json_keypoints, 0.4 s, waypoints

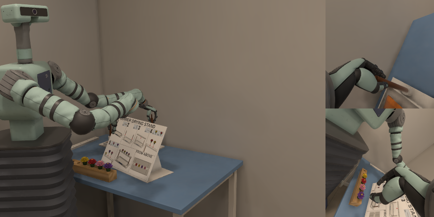R 350 26 306, -18 20 -96, -52 81 26, 15, tips 13 20 104, 13 59 105, 6 36 62. L 540 580 199, -1 0 -100, -88 -48 1, 9, tips 13 -27 105, 19 -47 105, 5 -49 105. Base. Camera 551 -1570 746, 3 98 -21, 100 -3 -2
{"right": {"points": [372.3, 2.3, 421.2, 359.3, 11.7, 301.0, 341.2, 40.2, 310.2], "thumb": [12.9, 20.1, 104.5], "index": [12.9, 59.0, 105.3], "middle": [5.5, 36.4, 62.4]}, "left": {"points": [540.6, 580.2, 318.9, 527.4, 573.1, 198.9, 552.5, 586.9, 198.8], "thumb": [12.9, -26.8, 104.5], "index": [19.2, -46.9, 104.9], "middle": [5.4, -49.3, 104.9]}, "base": [0.0, 0.0, 0.000]}

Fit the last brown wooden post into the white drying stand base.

{"right": {"thumb": [12.9, 19.9, 104.5], "index": [13.0, 59.5, 105.3], "middle": [5.5, 36.6, 62.5]}, "left": {"points": [542.7, 584.0, 319.1, 533.2, 579.0, 199.2, 550.8, 588.6, 199.1], "thumb": [12.1, -36.1, 101.7], "index": [18.7, -44.6, 104.0], "middle": [5.1, -42.8, 102.3]}}
